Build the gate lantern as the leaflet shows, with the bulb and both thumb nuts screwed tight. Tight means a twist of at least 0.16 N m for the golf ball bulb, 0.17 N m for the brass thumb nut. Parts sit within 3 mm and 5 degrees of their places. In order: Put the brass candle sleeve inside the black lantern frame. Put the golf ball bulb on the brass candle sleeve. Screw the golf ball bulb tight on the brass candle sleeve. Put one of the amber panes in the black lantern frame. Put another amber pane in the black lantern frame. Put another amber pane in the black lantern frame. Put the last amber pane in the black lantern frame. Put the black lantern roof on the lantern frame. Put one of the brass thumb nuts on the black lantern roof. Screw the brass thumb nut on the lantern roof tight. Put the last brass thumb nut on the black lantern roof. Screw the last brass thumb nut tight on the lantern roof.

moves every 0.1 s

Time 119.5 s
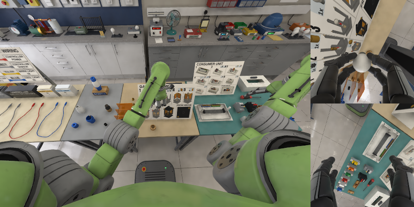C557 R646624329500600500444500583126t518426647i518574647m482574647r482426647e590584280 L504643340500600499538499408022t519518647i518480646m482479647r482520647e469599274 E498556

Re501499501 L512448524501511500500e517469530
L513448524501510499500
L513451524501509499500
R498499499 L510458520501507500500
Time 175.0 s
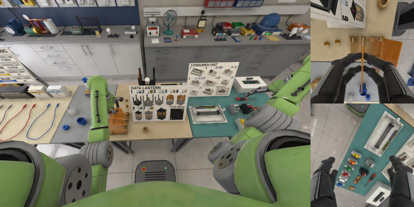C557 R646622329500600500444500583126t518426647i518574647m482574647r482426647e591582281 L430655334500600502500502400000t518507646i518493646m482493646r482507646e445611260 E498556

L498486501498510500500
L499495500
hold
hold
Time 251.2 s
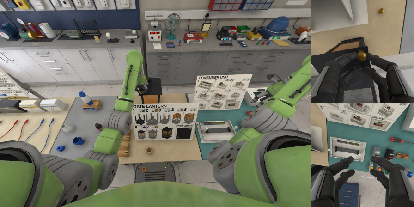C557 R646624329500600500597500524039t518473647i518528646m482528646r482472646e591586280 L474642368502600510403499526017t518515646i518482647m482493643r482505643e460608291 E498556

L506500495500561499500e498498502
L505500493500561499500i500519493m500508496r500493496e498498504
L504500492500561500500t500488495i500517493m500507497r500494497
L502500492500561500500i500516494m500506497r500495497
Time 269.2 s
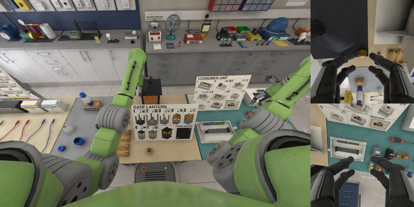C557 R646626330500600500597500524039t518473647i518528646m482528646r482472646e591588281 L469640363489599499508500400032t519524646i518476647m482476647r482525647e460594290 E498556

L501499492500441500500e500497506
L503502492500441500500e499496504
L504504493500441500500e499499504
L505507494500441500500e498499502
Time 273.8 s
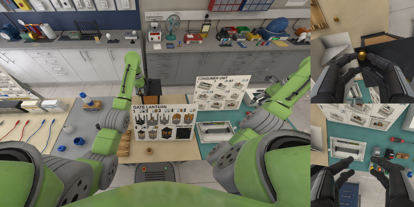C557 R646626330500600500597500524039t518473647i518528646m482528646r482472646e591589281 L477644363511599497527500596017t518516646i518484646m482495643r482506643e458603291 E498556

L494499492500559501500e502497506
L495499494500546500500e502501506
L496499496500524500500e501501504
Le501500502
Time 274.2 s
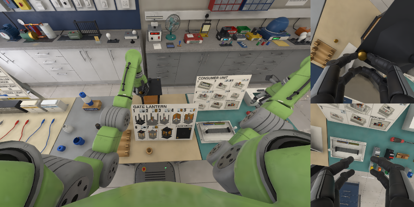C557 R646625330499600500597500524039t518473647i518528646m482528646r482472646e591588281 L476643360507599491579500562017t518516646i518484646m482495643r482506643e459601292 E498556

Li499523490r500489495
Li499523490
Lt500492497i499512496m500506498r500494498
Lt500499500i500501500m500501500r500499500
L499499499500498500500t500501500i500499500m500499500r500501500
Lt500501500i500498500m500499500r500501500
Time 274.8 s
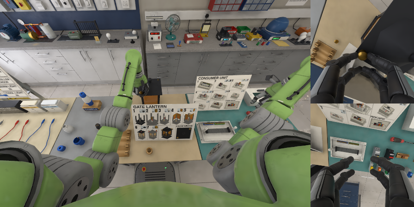C557 R646625330500600500597500524039t518473647i518528646m482528646r482472646e591588281 L476643361507599491578500562020t518518647i518482647m482493644r482507644e459601292 E498556

L500497500500486499500t500502499i500498499m500498499r500502499
L502493502501464499500t500502500i500498500m500497500r500502500
L503490504500448500500t500507500i500493500m500488502r500512502
L502491505500442500500t500505500i500494500m500486503r500513503
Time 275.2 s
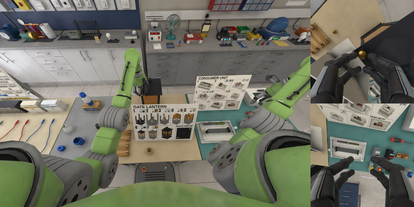C557 R646625330500600500597500524039t518473647i518528646m482528646r482472646e592588281 L477641362510599495544500590026t518521647i518480647m482490643r482510644e458599291 E498556

L500494506500442500500i500496500m500487503r500513503
L499498506500442499500
L498499507500442499500m500496501r500505501
L496499506500441500500
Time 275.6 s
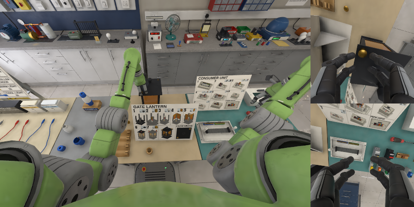C557 R646625330500600500597500524039t518473647i518528646m482528646r482472646e591588281 L477640366511599504463500593033t518525647i518476647m482477646r482523646e458596289 E498556

L494499505500441500500
L493500504500442500500m500499500e502499496
L492499502500442500500e502501499
L492499501500442500500e503501500
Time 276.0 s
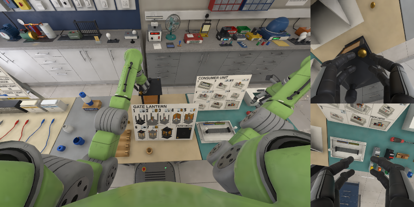C557 R646625330500600500597500524039t518473647i518528646m482528646r482472646e592588281 L475639368505599510410500544033t518525647i518476647m482476647r482524647e459595287 E498556

L491499500500441500500e503499501
L491500498500441500500e503499502
L492499496500442500500e503498503
L493500494500442499500e503498504
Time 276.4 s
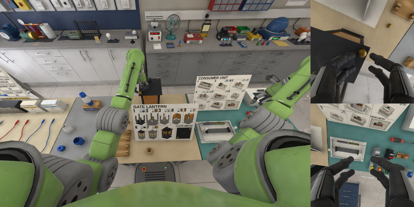C557 R646625330500600500597500524039t518473647i518528646m482528646r482472646e591588281 L472640368496599511408500462033t518525647i518476647m482476647r482524647e460595287 E498556

L493499493500441499500e502498505
L494499492500441500500e502498506
L496499492500441500500e502497507
L497500491500441500500e502498507
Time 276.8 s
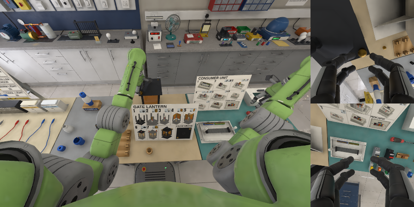C557 R646625330500600500597500524039t518473647i518528646m482528646r482472646e591588281 L469640365490599504466501406033t518525647i518476647m482476647r482524647e460594289 E498556

L499500491500441500500e501497507
L500499491500441499500e500496507
L502500491500441499500e499497506
L503503492500441500500e499500506
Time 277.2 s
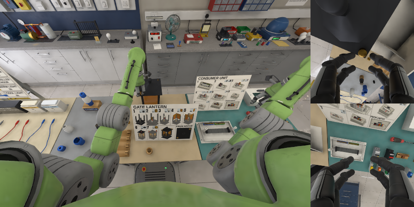C557 R646626330500600500597500524039t518473647i518528646m482528646r482472646e591588281 L469640362491599495548500412033t518525647i518476647m482476647r482524647e460593290 E498556

L505506494500441500500e499501505
L506508495500442499500e498502502
L505507496500454499500
L502504497500476500500
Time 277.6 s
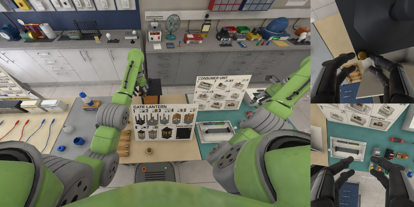C557 R646626330500600500597500524039t518473647i518528646m482528646r482472646e591588281 L473643360498599490598500482033t518525647i518476647m482476647r482524647e459594291 E498556

hold
hold
Lt500497500i500503500m500503500r500497500
Lt500492500i500508500m500508500r500492500
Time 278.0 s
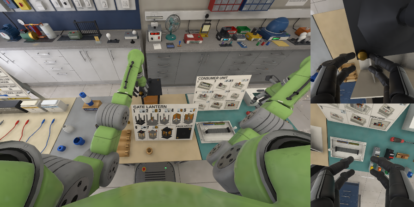C557 R646626330500600500597500524039t518473647i518528646m482528646r482472646e591588281 L473643360499599490599500488031t518523647i518477647m482477647r482523647e459593291 E498556

Lt500497499i500504499m500504499r500496499
Lt500487495i500519493m500519493r500480493
Lt500497500i500503500m500503500r500497500
Lt500503501i500498501m500502501r500498501
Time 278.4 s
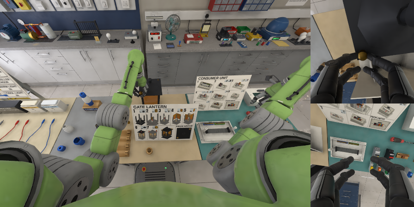C557 R646626330500600500597500524039t518473647i518528646m482528646r482472646e591588281 L473644360499599490599500488020t518518646i518483646m482488644r482511644e459593291 E498556

Lt500499500i500502500m500498502r500502502
Lt500486494i500522491m500518492r500482492
L498500498500504500500t500474487i500537479m500534479r500466479
L496500500500523500500t500470484i500542473m500536475r500464474
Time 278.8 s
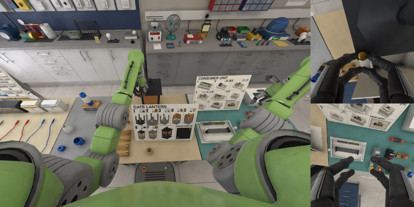C557 R646626330500600500597500524039t518473647i518528646m482528646r482472646e591588281 L472644360498599490598500483016t518517645i518485645m482495642r482505642e459593291 E498556

L493499501500545500500t500472484i500539474m500529479r500471479
L492499502500557500500t500471484i500539475m500529480r500470480
L493499504500559500500t500472485i500539476m500529481r500471481e502511501
L494498505500559500500e501506499
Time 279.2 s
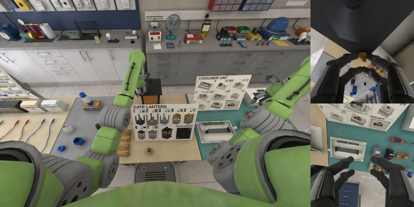C557 R646625330500600500597500524039t518473647i518528646m482528646r482472646e591588281 L470643361491599494557500418016t518516645i518485645m482495642r482505642e460597291 E498556

L495498505500559499500e501504497
L497499506500560499500t501473486i500538477m500528482r500472481
L499499506501560500500
L501498506501559500500t500474487m500527483r500473482
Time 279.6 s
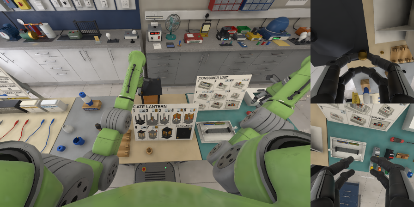C557 R646625329500600500597500524039t518473647i518528646m482528646r482472646e591587281 L469643364490599502486500401016t519516645i518485645m482495642r482505642e460601290 E498556

L502498505500559500500i500537478
L504499505500560500500r500473483
L505499503500560500500
L505499502500560500500
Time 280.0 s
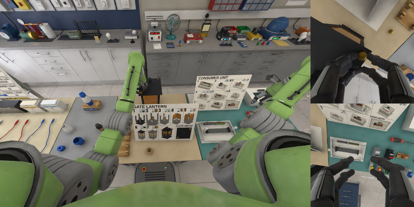C557 R646625329500600500597500524039t518473647i518528646m482528646r482472646e591588281 L471643368495599510411500455016t518516645i518484645m482495642r482505642e460608290 E498556

L506499501500559500500t500475488i500536479m500526484r500474483e498505503
L506498499500559500500e498501501
L506499497500559500500t500476488i500535480m500525484r500475484e498499501
L506499496500560500500m500524485e498498503
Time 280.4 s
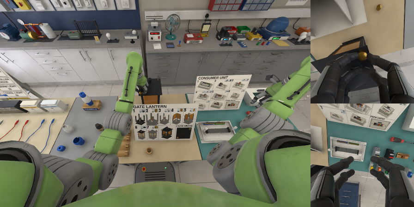C557 R646625329500600500597500524039t518473647i518528646m482528646r482472646e591588281 L475643368504599510407500537016t518516645i518484645m482495642r482505642e459610291 E498556

L505499494500558500500t500477489i500534481m500523486r500476485e499497504
L503499494500550500500r500477486e499495503
L502499494500541500500e499492502
L501498494500536500500t500478489i500533482e499491501
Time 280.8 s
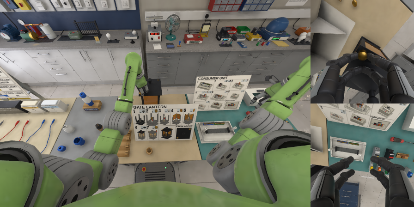C557 R646626329500600500597500524039t518473647i518528646m482528646r482472646e591589281 L477644366509599505451500587016t518516645i518484646m482495642r482505642e459609291 E498556

L500499495500532500500m500522487r500478487e500492502
L499499496500521500500t500478490i500532483
hold
hold
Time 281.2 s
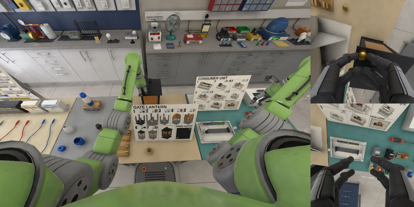C557 R646626330500600500597500524039t518473647i518528646m482528646r482472646e591589281 L477644365510599503474500596016t518516645i518484646m482495642r482505642e458607291 E498556

Lm500521487
L498499499500502500500
L498499497500511500500e500496501
L499499496500520500500t500479490i500531483m500520488r500479487e500492500
L499499495500526500500e500492501
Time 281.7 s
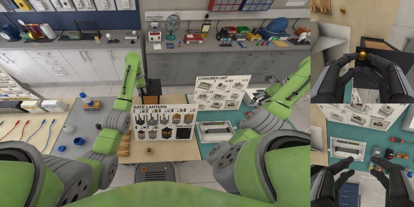C557 R646626330500600500597500524039t518473647i518528646m482528646r482472646e591589281 L477644364511599501487500599016t518516646i518484646m482495642r482505642e458606291 E498556

L498499495500526500500t500480490i500531484r500480488e500494501
L498499497501517500500e500496501
hold
hold
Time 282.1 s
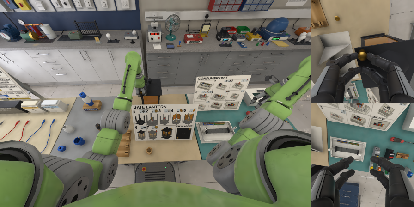C557 R646626330500600500597500524039t518473647i518528646m482528646r482472646e591589281 L477644363511599499511500599016t519516645i518484646m482495642r482505642e458604291 E498556

L498499499
L498499499500502500500
L498499497500512500500
L497499496500520500500e500493502
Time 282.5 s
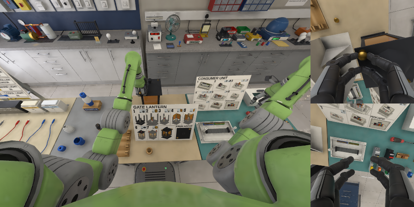C557 R646626330500600500597500524039t518473647i518528646m482528646r482472646e591589281 L477644363510599498521500598016t519516645i518484646m482495642r482505642e458604291 E498556

L498499497500516500500
L498499498
Li500532483m500521488r500479488
hold
L498499499500503500500
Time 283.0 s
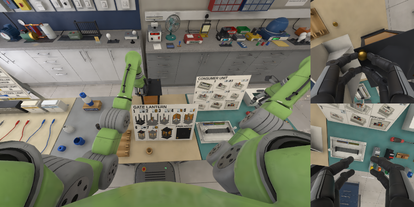C557 R646626330500600500597500524039t518473647i518528646m482528646r482472646e591589281 L477644363510599497530500595017t519516645i518484646m482495642r482505643e458602291 E498556

L497499497500512500500e500495501
L497499496500520500500
L497499497501517500500
Lt499478490i501533482r500478487
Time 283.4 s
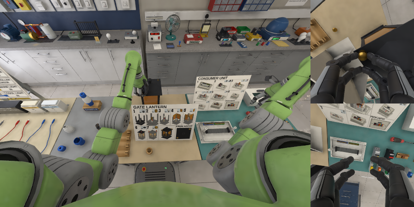C557 R646626330500600500597500524039t518473647i518528646m482528646r482472646e591589281 L477644362509599495548500588016t519517645i518484646m482495642r482505643e458601291 E498556

hold
hold
Lt500483493i501525488m500517491r500483491
Lt500494498i500509497m500506497r500494497
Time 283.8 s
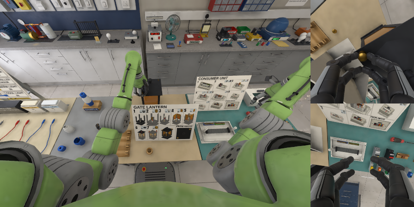C557 R646626329500600500597500524039t518473647i518528646m482528646r482472646e592589281 L477644362509599495549500587016t519516645i518485646m482495642r482505643e459602291 E498556

Lt500501500i500499500m500499500r500501500
Lt500501500i500499500m500499500r500501500
Lt500501500i500499500m500499500r500501500
Lt500502500i500499500m500498500r500502500
Lt499506500i500495500m500492501r500508501
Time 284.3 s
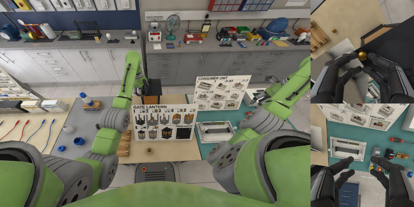C557 R646626330500600500597500524039t518473647i518528646m482528646r482472646e592589281 L477644362509599495550500587023t519520646i518481647m482492643r482508643e459601291 E498556

Lt499508500i500493500m500487502r500513502
Lt499505501m500487503r500513503
Lt500501500i500497500m500490502r500510502
L498497499t500498500r500506501
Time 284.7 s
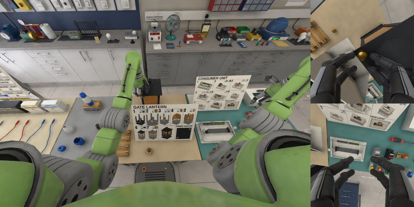C557 R646626330500600500597500524039t518473647i518528646m482528646r482472646e591589281 L477644362509599495550500587035t518526646i518475647m482478646r482521646e458602291 E498556

L498486498m500496501
L497475497500499500500t500499500
L488474491500497500500r500501500
L477483483500495500500
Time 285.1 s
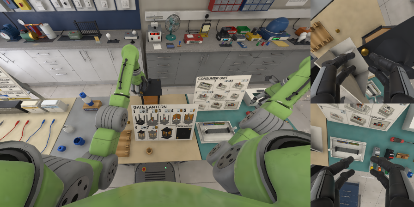C557 R646626329499600500597500524039t518473647i518528646m482528646r482472646e591589281 L474636360509599496547499588033t518524646i518475647m482476647r482524646e458596289 E498556

L463501478499492500500
L453517477499488500500
L453533480499486500500
L459543483499484500500
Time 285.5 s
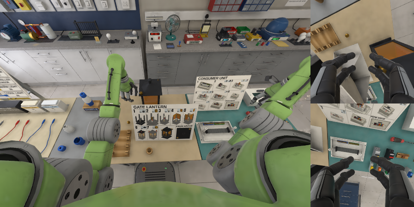C557 R646626330499600500597500524039t518473647i518528646m482528646r482472646e592589281 L457644352510599497531499595033t518524646i518475647m482476647r482524646e451602280 E498556

L468550483499484500500
L477553481500483501500
L485554476500483501500
L490554471500484500500e499530466
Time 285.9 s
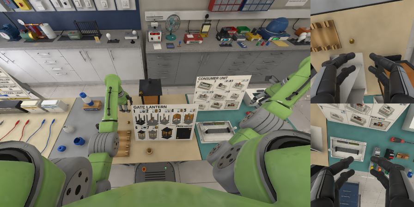C557 R646626330499600500597500524039t518473647i518528646m482528646r482472646e592589281 L449666343511599499507500600033t518524646i518475647m482476647r482524646e448616269 E498556

L494553469500486500500e500525465
L497552470500487500500
L499544478500490500500
L500535487501494500500
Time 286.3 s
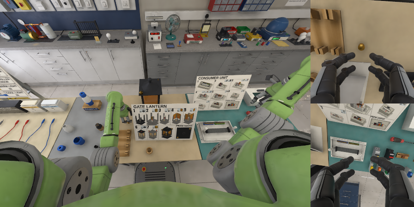C557 R646625330500600501597500524039t518473647i518528646m482528646r482472646e592588282 L448685334511599501491500600033t518524646i518475647m482476647r482524646e448625257 E498556

L500520495501497500500
L500508497
hold
hold
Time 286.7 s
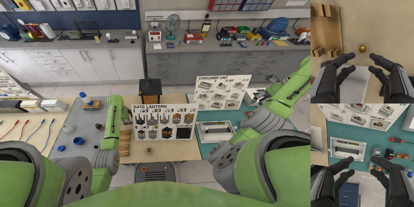C557 R646625330500600500597500524039t518473647i518528646m482528646r482472646e592588281 L448689332511599501489500599033t518524646i518475647m482476647r482524646e448627254 E498556

L500506499
L500514500
L500517500
L500516500
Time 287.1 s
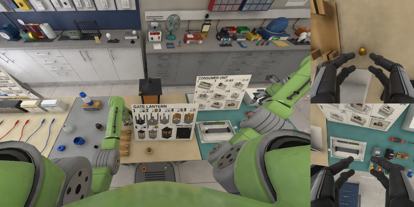C557 R646625330500600500597500524039t518473647i518528646m482528646r482472646e592588281 L449694333511599501489500599033t518524646i518475647m482476647r482524646e448629255 E498556

L500515500500500500500
L499513499
L499508498
hold
